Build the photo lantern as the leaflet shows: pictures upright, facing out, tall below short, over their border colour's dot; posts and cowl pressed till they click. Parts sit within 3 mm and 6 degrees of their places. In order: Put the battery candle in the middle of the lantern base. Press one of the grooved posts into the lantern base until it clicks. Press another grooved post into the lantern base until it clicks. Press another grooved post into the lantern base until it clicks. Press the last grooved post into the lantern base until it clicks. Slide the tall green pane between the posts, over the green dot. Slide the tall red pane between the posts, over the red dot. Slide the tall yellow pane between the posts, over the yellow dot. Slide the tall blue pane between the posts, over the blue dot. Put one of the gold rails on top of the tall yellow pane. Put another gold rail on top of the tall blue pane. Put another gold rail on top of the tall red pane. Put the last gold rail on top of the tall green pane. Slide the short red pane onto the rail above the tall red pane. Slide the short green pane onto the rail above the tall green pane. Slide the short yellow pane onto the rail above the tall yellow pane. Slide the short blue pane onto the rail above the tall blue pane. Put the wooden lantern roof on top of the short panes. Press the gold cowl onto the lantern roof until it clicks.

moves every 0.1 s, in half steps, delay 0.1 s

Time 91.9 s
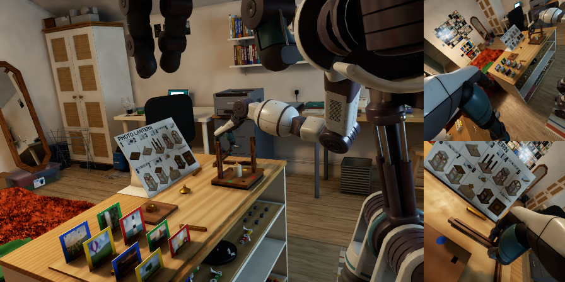C515 R510615634507599515412499548013t522540653i534573654m509572654e613580543 L499499316500600500558500419119t522514652i530370654m506370654e613474256

R531402466533500480500e538486499
R531402468533500478500i498493498m500491496
R529404468533500478500
R529402468533500478500
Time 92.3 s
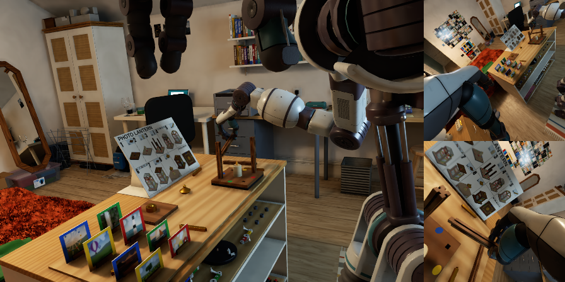C515 R516594628520590538412499548013t522540653i534573654m509572654e622577543 L499499315500600500559500419119t522514652i530370654m506370654e613474256

R531406466533500478500
R530416460535500479500
R529434447535500479500
R528460427535502477500
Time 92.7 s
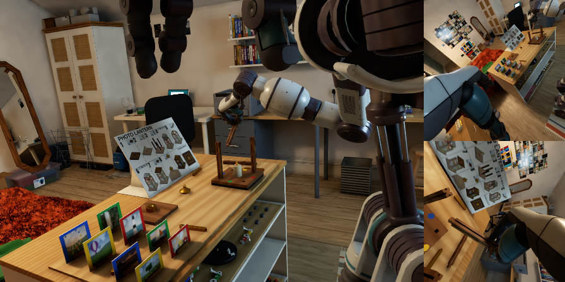C515 R523574622531575558412500547013t522540653i533573654m509572654e629572545 L499499315500600500559500419119t522514652i530370654m506370654e613474256

R526482411533502478500
R522504400533500478500
R518518397535500479500e531496480
R505538404535502477500e517500490
